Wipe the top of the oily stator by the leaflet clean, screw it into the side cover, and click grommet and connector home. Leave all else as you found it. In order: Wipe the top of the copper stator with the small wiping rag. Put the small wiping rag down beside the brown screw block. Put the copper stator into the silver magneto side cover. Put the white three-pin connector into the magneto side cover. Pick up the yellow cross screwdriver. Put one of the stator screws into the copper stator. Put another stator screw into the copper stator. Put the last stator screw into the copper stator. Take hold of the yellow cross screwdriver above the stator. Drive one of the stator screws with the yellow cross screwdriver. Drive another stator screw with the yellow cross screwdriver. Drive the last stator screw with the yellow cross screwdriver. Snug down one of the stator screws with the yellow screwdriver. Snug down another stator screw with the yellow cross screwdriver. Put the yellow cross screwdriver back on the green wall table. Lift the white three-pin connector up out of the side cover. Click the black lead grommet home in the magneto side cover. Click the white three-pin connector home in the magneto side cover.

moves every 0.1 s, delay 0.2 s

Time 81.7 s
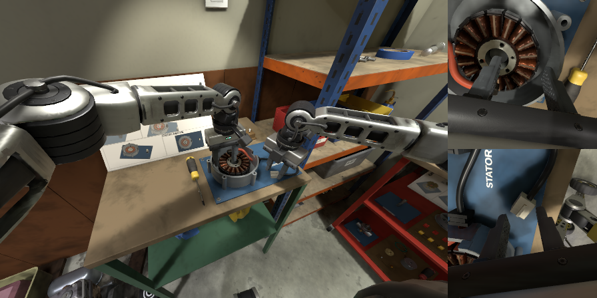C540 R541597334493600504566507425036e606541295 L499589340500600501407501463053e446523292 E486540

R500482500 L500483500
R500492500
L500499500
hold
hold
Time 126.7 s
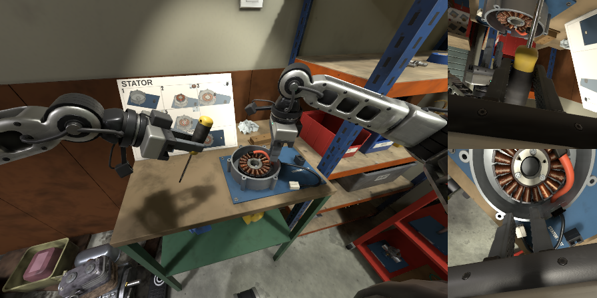C540 R536579333500600500515500599020e597541304 L483559324573555540452500588030e382533259 E486540

B500500463
B500500481
L499500500
R499499500 L498500500500500499500
hold
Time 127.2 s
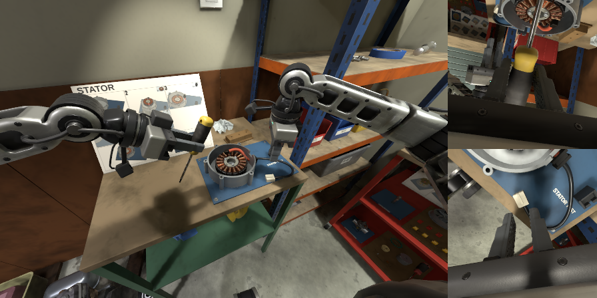C540 R536579333500600500515500599020e598541302 L483559324573555540452500588030e383533261 E486540

hold
R500500500
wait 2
R496491501498486501534 L511496502499492501500
R491481502495470503500e492485508 L522491504498483502500
R488474503494459505500e490476509 L531487506499477502500e527487531
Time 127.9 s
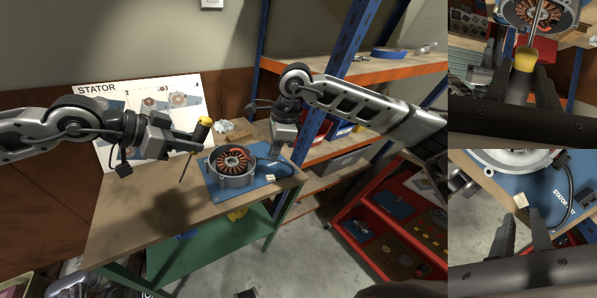C540 R536579333500600500515500599020e599541302 L483559324574554540452500588030e383533261 E486540

R487471503494455506500e489473509 L532486507499474501500e539494538
R486469503494452508500e487472509 L534484508500472500500e549491541
R485469503495450510500e486471508 L534483508501471499500e557485539
R485468503495449512500e484471507 L529485506502475498500
R485468503496449513500e483472506 L521489503502482498500
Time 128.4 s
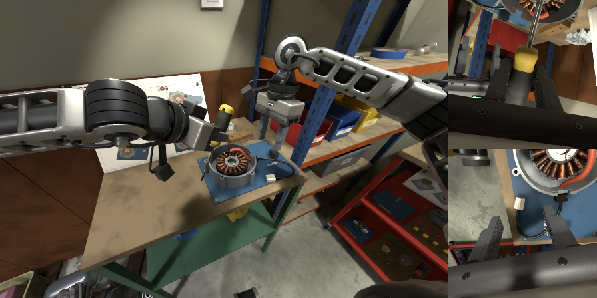C540 R530565334495599488446507584054e593530307 L498553327551558564422500562030e400526277 E486540

R485468503497450515500e484475504 L510493502501490499500
R485468503497451516500e481475504
R485467503498451518500e480475503
R485467503498452519500e478475502
R486467503499452521500e476477502 L500501500500500500500
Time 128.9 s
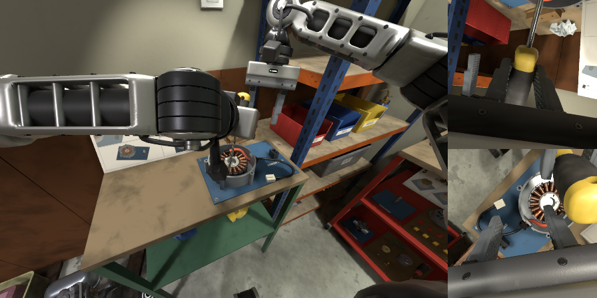C540 R522548336488595473401490508054e584515310 L507548329532555577407500538030e418521287 E486540

R485467503500453523500e475479501 L500502500
R485472502500454524500e475483501
R486478499501456524500e478488501
R489494494501471517500e492496501
R491511490500488507500e504503500
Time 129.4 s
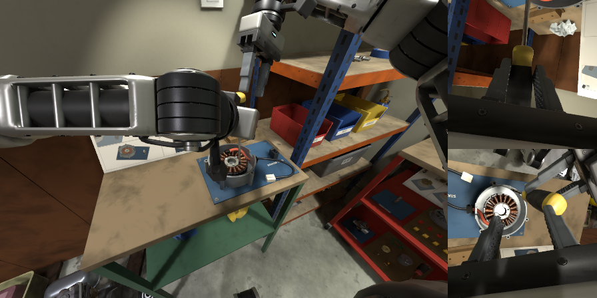C540 R514531338482589458440457433054e571504311 L507548329532555577407500538030e418522287 E486540

R493521488500497502500
R494523487
R495523488
R496526489
R498523493
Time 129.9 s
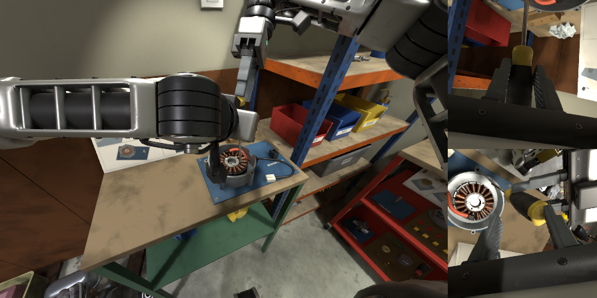C540 R509534333480586454468449420055e572504311 L507549328532556576408500538030e418522287 E486540

R500519498502500497460
R501516502503501496460
R501515503503501496460
hold
R502515504
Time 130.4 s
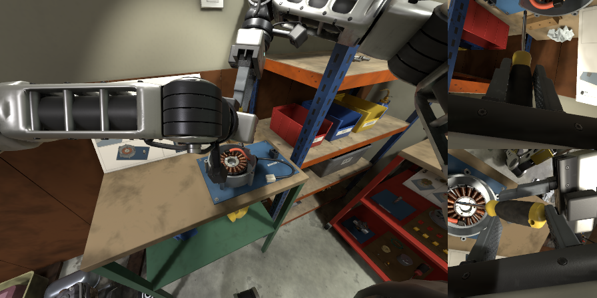C540 R507538329479584451470446421057e574507311 L507551330531557576407500537030e418523287 E486540

hold
R503516506505502496460
R503519506505502495479
hold
hold
